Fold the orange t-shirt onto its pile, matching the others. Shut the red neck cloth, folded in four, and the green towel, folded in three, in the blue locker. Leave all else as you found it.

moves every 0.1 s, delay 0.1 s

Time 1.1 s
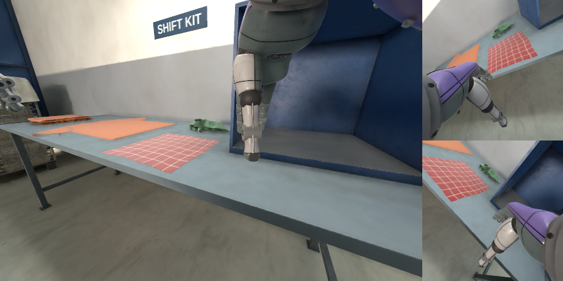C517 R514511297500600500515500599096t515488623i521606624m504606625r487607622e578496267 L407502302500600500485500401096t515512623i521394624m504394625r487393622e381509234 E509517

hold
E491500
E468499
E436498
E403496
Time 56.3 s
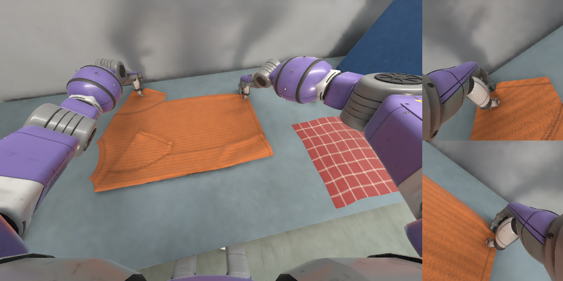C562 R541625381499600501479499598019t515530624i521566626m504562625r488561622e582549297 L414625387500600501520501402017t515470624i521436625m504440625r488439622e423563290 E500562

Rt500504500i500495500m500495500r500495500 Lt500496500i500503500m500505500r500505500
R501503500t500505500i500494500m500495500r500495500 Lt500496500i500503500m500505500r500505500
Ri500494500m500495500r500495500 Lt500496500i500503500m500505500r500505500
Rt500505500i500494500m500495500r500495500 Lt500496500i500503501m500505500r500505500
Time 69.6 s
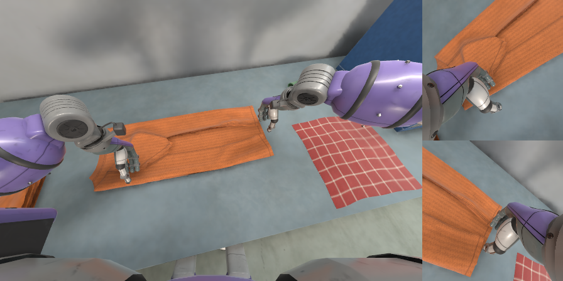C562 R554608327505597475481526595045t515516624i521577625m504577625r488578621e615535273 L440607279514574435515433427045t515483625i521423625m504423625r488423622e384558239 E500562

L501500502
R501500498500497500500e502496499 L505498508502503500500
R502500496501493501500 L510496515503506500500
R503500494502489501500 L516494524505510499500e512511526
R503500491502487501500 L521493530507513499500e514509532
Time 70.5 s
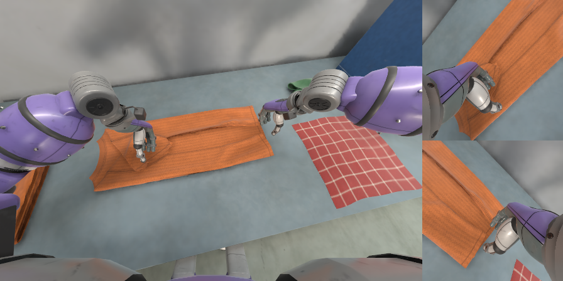C562 R555608323509598480456522587045t515516624i521577625m504577625r488578621e618533267 L452603297500582443494443418045t515483625i521423625m504423625r488423622e393565257 E500562

R503500491502485501500 L527496529508515498500
R503500491502485502500 L528497528508515498500
R502500492502486502500 L529498528508514498500
R502500492502486501500 L530498526508514498500
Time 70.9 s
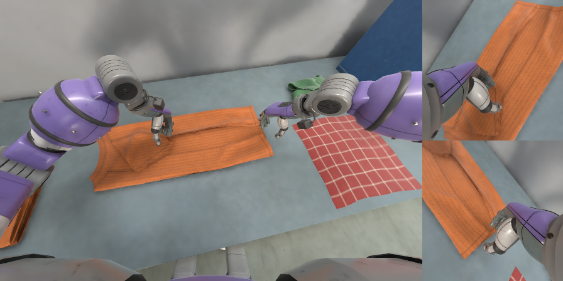C562 R557608319511598486437518575045t515516624i521577625m504577625r488578621e621532262 L463602310490589455473454415045t515483625i521423625m504423625r488423622e403569269 E500562

R502501492501485501500 L531498524509514499500
R502500492501485502500 L533499523509514498500
R501500493501486502500 L534500521508514497500
R501500494501486502500 L535500519506514497500
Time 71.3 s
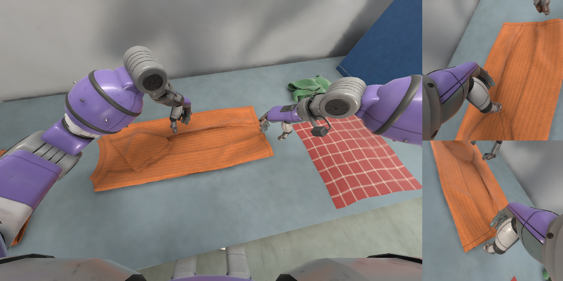C562 R557608316511599491421515560045t515516624i521577625m504577625r488578621e622531259 L477601322484594469454465418045t515483625i521423625m504423625r488423622e414570278 E500562

R502501494501486502500 L536501519505514496500
R502501493501486503500 L539502520505514495500
R501501493501486503500 L540503521504513494500
R501501494501486503500 L541504521504514494500
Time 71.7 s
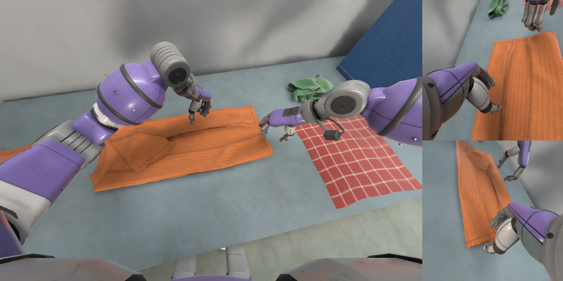C562 R558608313510599494410511543045t515516624i521577625m504577625r488578621e623531257 L493602331484597480436474427045t515483625i521423625m504423625r488423622e425571285 E500562

R501503494500486503500 L540505521504513494500
R500504493500486503500 L541506521504513494500
R500504494501486502500 L541507521505514494500
R500504494501486502500 L540508521505514494500
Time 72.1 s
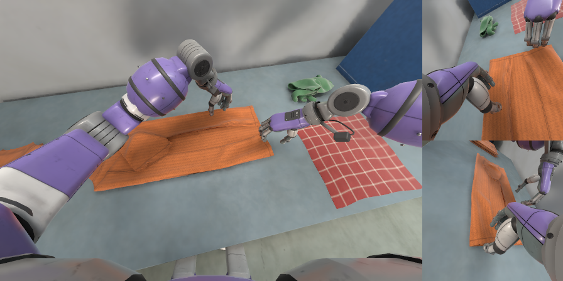C562 R558610310506600497403506523045t515516624i521577625m504577625r488578621e623532257 L511604340488599487421483441045t515483625i521423625m504423625r488423622e438570291 E500562

R499504495500486503500e498499506 L537509519504513494500
R498505495500486503500 L537511518504513494500
R498506496501486503500 L534512517505514494500
R498508496501487503500 L531514515504513495500
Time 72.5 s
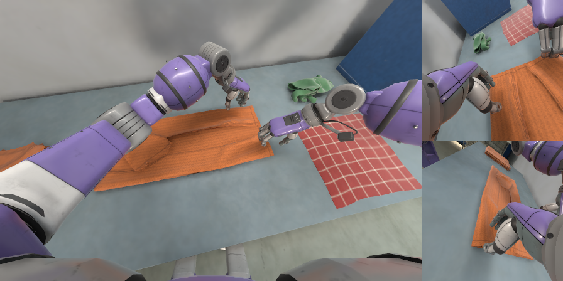C562 R557611308502600499400502501045t515516624i521577625m504577625r488578621e622533259 L528608349495600495409493459045t515483625i521423625m504423625r488423622e453567295 E500562

R496513497500489501500 L529520513502511496500e534484506
R494518497500490500500 L526526511501510498500e538479505
R495519499500493500500 L518526509501507499500e537481501
R496517499500495500500 L513522505501504499500e535484498
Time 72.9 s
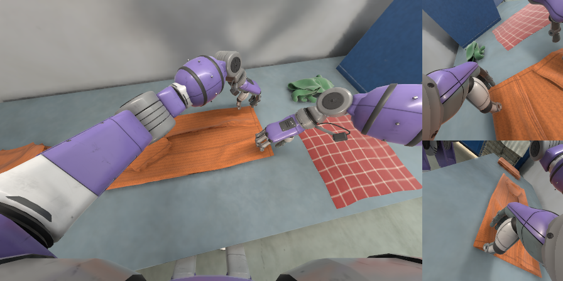C562 R556617307500600500401500484045t515516624i521577625m504577625r488578621e620536263 L541616355499600499403499476045t515483625i521423625m504423625r488423622e469560297 E500562

R497510499 L506513502
R499503499
L500501500500500500500
L500500500
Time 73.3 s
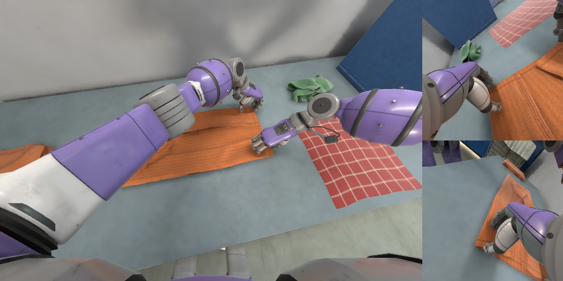C562 R554621306500600500402500479045t515516624i521577625m504577625r488578621e618538265 L544622357500600500402500479045t515483625i521423625m504423625r488423622e479556296 E500562

hold
hold
R499502500 L499502499
R498504500 L498503499
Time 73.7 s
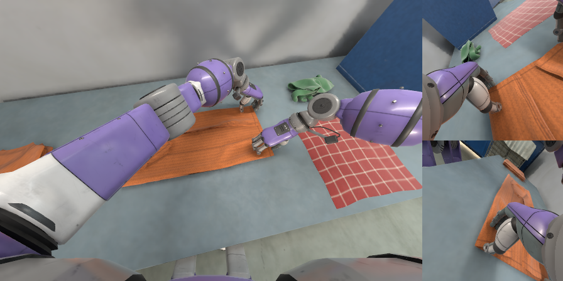C562 R555621306500600500402500479045t515516624i521577625m504577625r488578621e619538265 L544622357500600500402500479045t515483625i521423625m504423625r488423622e479556296 E500562

R498505499 L498504499
R499504499 L498503499
R499503500
hold
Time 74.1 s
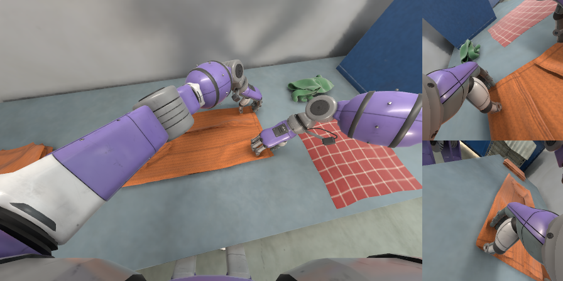C562 R554623306500600500402500480045t515516624i521577625m504577625r488578621e618539266 L543623356500600500402500479045t515483625i521423625m504423625r488423622e478557296 E500562

hold
hold
R500501499 L500501500
R500502500 L500503500
R500503500 L500505500
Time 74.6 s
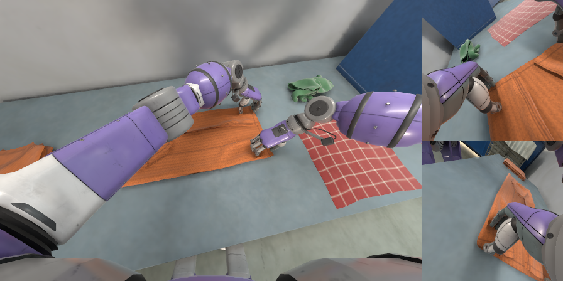C562 R554624306500600500402500480045t515516624i521577625m504577625r488578621e618539266 L543624356500600500402500479045t515483625i521423625m504423625r488423622e478557296 E500562

R500503500 L500505500
R500504500 L500506500
L499506500
R501503500m501500501
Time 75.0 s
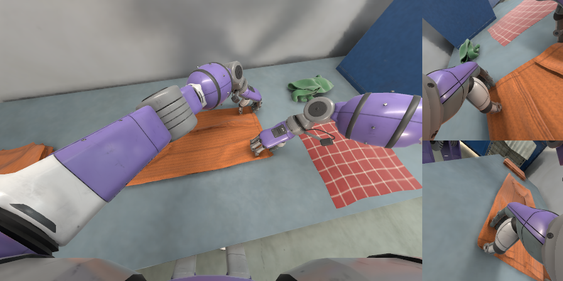C562 R554625306500600500402500480045t515516624i521576625m504576625r488578621e618540267 L544625356500600500402500479045t515484625i521424625m504424625r488423622e480556296 E500562

Rt500501500i500501501 L499505500i501500500
hold
Rm500501501 Lt500498500
Ri501502501
Rt499501501 Li500499500
Ri501502500 Lt499498499m500498501
R501504500
Lm499498501
Ri500502500m500502500 Lt500498500i500499501
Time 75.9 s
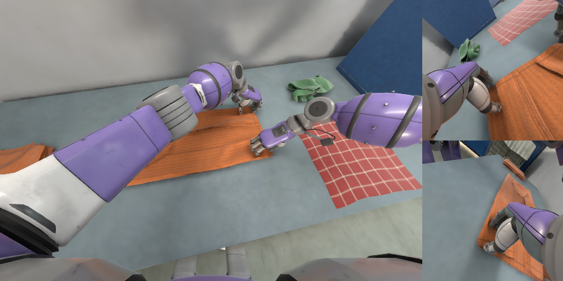C562 R554624306499600500402499480044t515517625i521576625m504576626r488578621e618540266 L544625356500600500402500479044t515483624i521424625m504424625r488423622e480556296 E500562

hold
R499504499t500507499i500496500m500495500r500496500 L497504499t500495501i500504501m500504501r500506500
R495503499m500495500 L494505499i500505500
R492503498i500496500m500495500r500496500 L492505499500500501500i500506499m500505500
R491503498t500504500i500496500m500495500r500496500 L491505498t500495500i500507500m500505500r500506500
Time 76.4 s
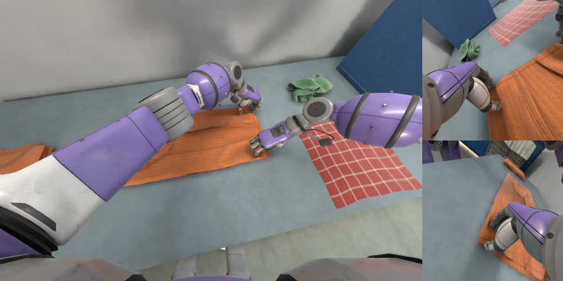C562 R552624306500600500402500480034t515522624i521572625m504572625r488574621e618540267 L543624356501600500402501479038t515480625i521427626m504427625r488428622e478557296 E500562

R490503498t500503500i500497500m500496500r500496500 L491505498t500495500i500506500m500505500r500506500
R491503498t500504500i500497501m500496501r500496500 L491506498t500496500m500505500r500506500
R493503499t500504500i500498501m500496501r500496500 L492506498t500496500i500507500m500505500r500506500
R496503499t501504500i500498501m500497501r500496500 Lt500496500m500504500r500506500
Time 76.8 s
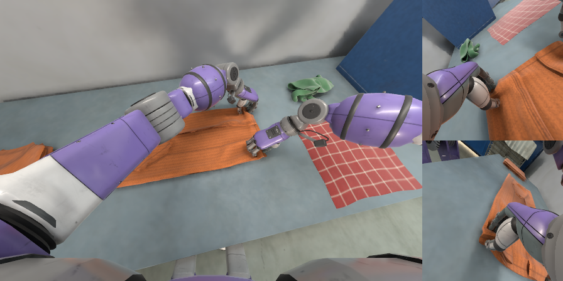C562 R549624305500600500402500480024t514525624i521565625m504565625r488570621e617540268 L540624356501600501402501479024t515472624i521433626m504433625r488435622e473560297 E500562

Rt501505500i500498501m500496501r500496500 Lt500497500i500506499m500504500r500506500
Rt500505500i500497501m500496501r500496500 Lt500497500i500507499m500504500r500506500
Rt500505500i500497501m500495500r500496500 Lt500496500m500504501r500506500
Rt500506500i500496500m500494500r500496500 Lt500495500m500504500r500506499
